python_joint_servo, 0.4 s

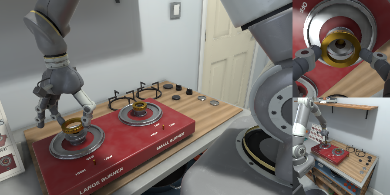R joints -6 28 8 105 -20 55 -26, 578 119 977, 1 0 -100, 88 48 1, 65, tips 0 -46 176, 30 96 176, 0 42 178, -30 94 176. Torso joints 780. Base. Camera 47 322 1289, 64 -64 -43, -73 -68 -6
arm.servo_j([-0.106, 0.482, 0.148, 1.836, -0.349, 0.963, -0.452])
arm.gripper.move(0.065)
arm.move_thumb(0.000, -0.046, 0.176)
arm.move_index(0.030, 0.096, 0.176)
arm.move_middle(0.000, 0.042, 0.178)
arm.move_ring(-0.030, 0.094, 0.176)
torso.move(0.780)
base.move(0.000, 0.000, 0.000)

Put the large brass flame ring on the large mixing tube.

arm.servo_j([-0.091, 0.492, 0.155, 1.838, -0.332, 0.949, -0.466])
arm.gripper.move(0.050)
arm.move_thumb(0.000, -0.034, 0.173)
arm.move_index(0.030, 0.095, 0.176)
arm.move_middle(0.000, 0.023, 0.174)
